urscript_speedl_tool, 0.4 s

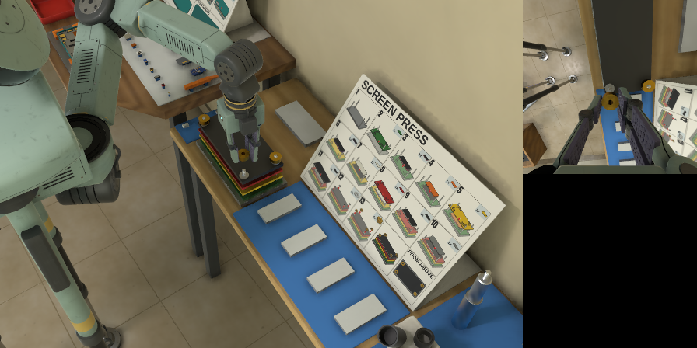R -46 938 842, 0 100 0, 91 0 41, 25. Camera 1099, -1 77 64, 100 1 0

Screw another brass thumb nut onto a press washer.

speedl(in_tool([-0.003, -0.001, 0.074, 0.00, 0.00, 0.00]), a=5)
rq_move(224)
